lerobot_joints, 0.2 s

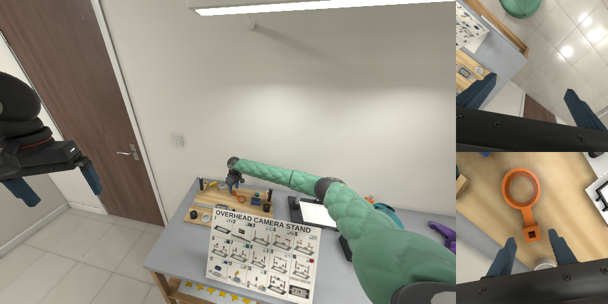R joints 60 40 -73 80 68 -83 8, 874 -287 58, 0 -1 -100, -50 87 -1, 52. L joints 107 64 -82 136 -68 100 -105, 499 254 538, 0 0 -100, 0 100 0, 110. Torso joints 862. Base. Camera 151 -25 796, 83 -25 -50, -29 -96 0
{"right_j1.pos": 59.7, "right_j2.pos": 40.0, "right_j3.pos": -73.1, "right_j4.pos": 79.9, "right_j5.pos": 67.6, "right_j6.pos": -82.6, "right_j7.pos": 7.9, "right_grip.pos": 48, "left_j1.pos": 107.2, "left_j2.pos": 64.5, "left_j3.pos": -82.0, "left_j4.pos": 136.4, "left_j5.pos": -67.9, "left_j6.pos": 100.5, "left_j7.pos": -105.5, "left_grip.pos": 100, "t1.pos": 862.2, "forward.pos": 0.0, "left.pos": 0.0, "turn_left.pos": 0.0}

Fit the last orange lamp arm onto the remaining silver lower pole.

{"right_j1.pos": 59.6, "right_j2.pos": 39.9, "right_j3.pos": -73.1, "right_j4.pos": 79.7, "right_j5.pos": 67.5, "right_j6.pos": -82.4, "right_j7.pos": 7.8, "right_grip.pos": 48, "left_j1.pos": 107.2, "left_j2.pos": 64.5, "left_j3.pos": -82.0, "left_j4.pos": 136.4, "left_j5.pos": -67.9, "left_j6.pos": 100.5, "left_j7.pos": -105.5, "left_grip.pos": 100, "t1.pos": 862.2, "forward.pos": 0.0, "left.pos": 0.0, "turn_left.pos": 0.0}
